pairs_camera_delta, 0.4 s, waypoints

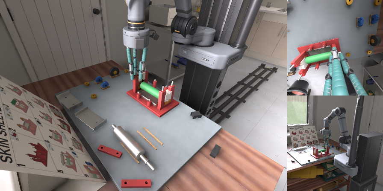R -33 -91 701, -3 80 59, -95 -20 23, 27. Base. Camera 467, 3 -80 -60

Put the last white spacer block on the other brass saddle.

position x=-1 y=+18 z=+13 rotation rx=-0.1 ry=+0.0 rz=+0.0 grip=-11 | base forward=+0 left=+0 turn_left=+0.0
